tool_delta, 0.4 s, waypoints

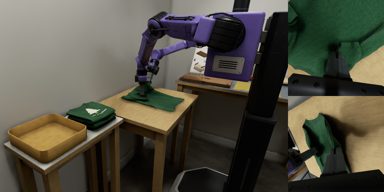R 47 335 1261, -27 84 -47, 42 54 73, 3. L 0 379 1104, 2 100 2, 8 2 -100, 4. Base. Camera 1149, 1 34 94, 100 -4 0

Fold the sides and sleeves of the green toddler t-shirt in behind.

R500500500500500500502 L491468498509506485501
